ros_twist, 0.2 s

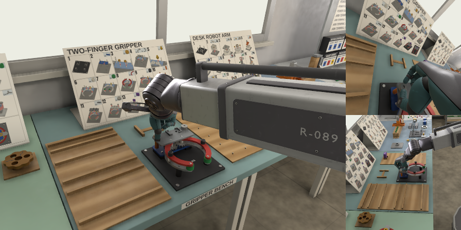R 685 91 65, 1 0 -100, 85 -53 1, 0, tips 14 34 104, 19 63 104, 6 33 77, -8 30 69, -17 31 62. Base. Camera 83 401 510, 75 -45 -48, -49 -87 5

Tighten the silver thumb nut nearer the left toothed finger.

twist: {linear: {x: 0.003, y: -0.003, z: 0.003}, angular: {x: 0.02, y: 0.01, z: 0.96}}
gripper: {position: 0.000}
thumb: {thumb_x: -0.010, thumb_y: -0.022, thumb_z: 0.010}
index: {index_x: -0.001, index_y: 0.018, index_z: 0.008}
middle: {middle_x: 0.000, middle_y: 0.000, middle_z: 0.000}
ring: {ring_x: 0.000, ring_y: 0.000, ring_z: 0.000}
little: {little_x: -0.005, little_y: -0.001, little_z: 0.002}
cmd_vel: {linear: {x: 0.000, y: 0.000}, angular: {z: 0.00}}
